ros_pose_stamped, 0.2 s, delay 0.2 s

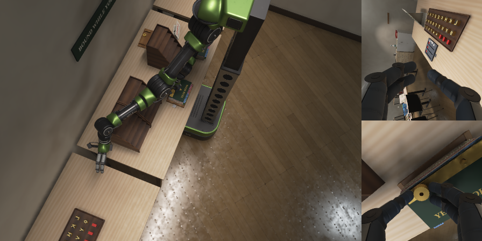R 189 262 86, 0 -1 -100, -56 -83 1, 24, tips 0 -21 145, 12 19 147, -12 20 146. L 359 923 300, -19 91 -37, 13 -35 -93, 18, tips 0 18 146, 12 -17 147, -12 -17 147. Base. Camera -12 1059 1723, 5 -35 -94, -94 -33 7
right_pose: {position: {x: 0.1889, y: 0.2616, z: 0.0857}, orientation: {x: 0.957, y: -0.291, z: 0.000, w: 0.005}}
right_gripper: {position: 0.0237}
right_thumb: {thumb_x: 0.0000, thumb_y: -0.0213, thumb_z: 0.1453}
right_index: {index_x: 0.0115, index_y: 0.0194, index_z: 0.1465}
right_middle: {middle_x: -0.0115, middle_y: 0.0196, middle_z: 0.1462}
left_pose: {position: {x: 0.3585, y: 0.9233, z: 0.3004}, orientation: {x: -0.821, y: -0.109, z: 0.042, w: 0.559}}
left_gripper: {position: 0.0178}
left_thumb: {thumb_x: 0.0000, thumb_y: 0.0178, thumb_z: 0.1458}
left_index: {index_x: 0.0115, index_y: -0.0170, index_z: 0.1469}
left_middle: {middle_x: -0.0115, middle_y: -0.0172, middle_z: 0.1467}
base: {forward: 0.0000, left: 0.0000, turn_left: 0.000}

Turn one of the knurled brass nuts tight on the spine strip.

right_pose: {position: {x: 0.1899, y: 0.2625, z: 0.0857}, orientation: {x: 0.983, y: -0.184, z: -0.001, w: -0.003}}
right_gripper: {position: 0.0031}
right_thumb: {thumb_x: 0.0000, thumb_y: -0.0097, thumb_z: 0.1413}
right_index: {index_x: 0.0115, index_y: 0.0103, index_z: 0.1439}
right_middle: {middle_x: -0.0115, middle_y: 0.0109, middle_z: 0.1440}
left_pose: {position: {x: 0.3585, y: 0.9236, z: 0.3003}, orientation: {x: -0.821, y: -0.109, z: 0.042, w: 0.558}}
left_gripper: {position: 0.0176}
left_thumb: {thumb_x: 0.0000, thumb_y: 0.0179, thumb_z: 0.1460}
left_index: {index_x: 0.0115, index_y: -0.0174, index_z: 0.1465}
left_middle: {middle_x: -0.0115, middle_y: -0.0171, middle_z: 0.1467}
base: {forward: -0.0001, left: 0.0000, turn_left: 0.000}
